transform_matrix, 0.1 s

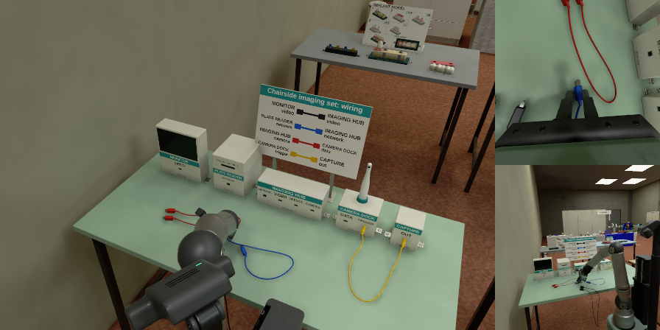R 262 -428 29, 40 -44 -80, -3 -88 47, 18. Base. Camera -278 434 1071, 36 -72 -59, -90 -44 0
matrix: 0.915 -0.032 0.403 0.262 0.164 -0.882 -0.443 -0.428 0.370 0.471 -0.801 0.029; gripper: 0.018
base: 0.000 0.000 0.000

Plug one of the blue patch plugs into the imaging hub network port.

matrix: 0.915 -0.034 0.402 0.261 0.162 -0.883 -0.441 -0.429 0.370 0.469 -0.802 0.022
